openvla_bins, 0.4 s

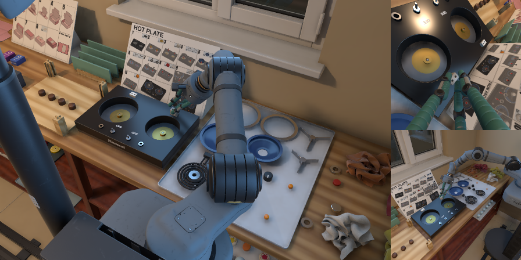R -82 -88 1353, -54 35 77, -69 -71 -15, 21. Base. Camera 982, 1 -71 -70

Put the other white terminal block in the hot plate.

128 133 133 128 128 128 24 128 128 128
